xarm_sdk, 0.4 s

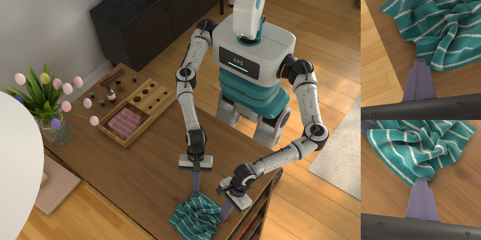R 636 134 957, 33 21 -92, 54 -84 1, 0. L 657 289 956, 33 -10 -94, -27 -96 1, 0. Base. Camera 1119 608 2344, -42 -44 -80, -63 77 -9
right.set_servo_cartesian([635.8, 134.0, 956.9, 179.5, -23.0, 33.0])
right.set_gripper_position(0)
left.set_servo_cartesian([657.1, 288.6, 956.5, 179.6, -20.3, -15.4])
left.set_gripper_position(0)
base.move(0.0, 0.0, 0.0)

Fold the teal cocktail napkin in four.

right.set_servo_cartesian([622.8, 108.9, 952.9, 180.0, -22.7, 32.3])
left.set_servo_cartesian([641.3, 279.8, 952.5, 179.6, -19.8, -14.7])
base.move(0.1, 0.0, 0.0)
